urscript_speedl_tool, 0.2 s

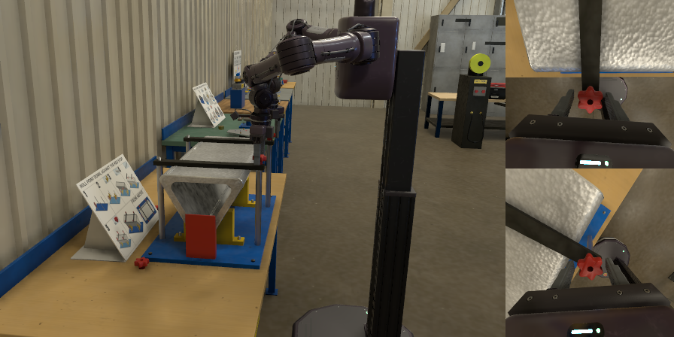R 77 398 1974, 0 100 1, 88 0 48, 59. L 28 400 1577, -1 100 0, 21 0 98, 59. Base. Camera 715, 0 27 96, 100 -2 0

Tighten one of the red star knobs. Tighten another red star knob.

speedl(in_tool([0.000, 0.003, -0.002, -0.01, -0.04, -0.12]), a=5) # right
rq_move(212) # right
speedl(in_tool([-0.001, -0.002, -0.003, 0.00, 0.00, -0.12]), a=5) # left
rq_move(212) # left
set_base([0.000, 0.000, 0.00])
